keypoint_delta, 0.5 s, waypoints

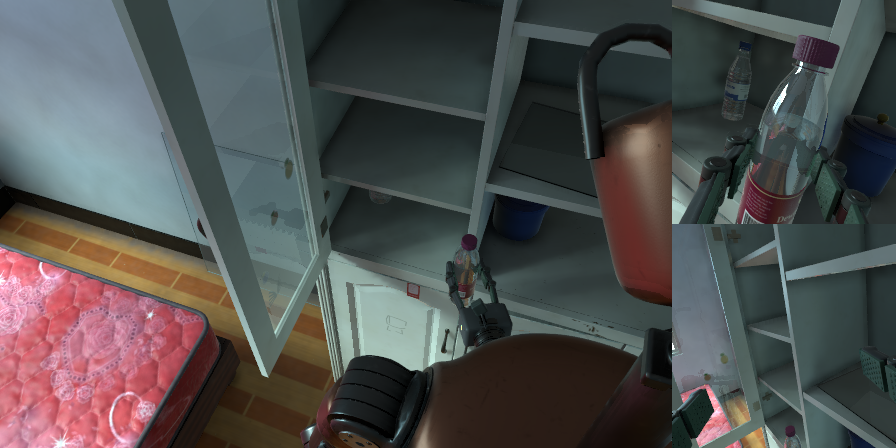R 431 649 501, -59 7 81, 80 -11 59, 138. L 204 1113 750, -10 13 99, 99 0 10, 54. Camera 2228, -6 78 63, 100 8 0

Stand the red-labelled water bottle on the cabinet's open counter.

R500500500 L640498552569501474580501518
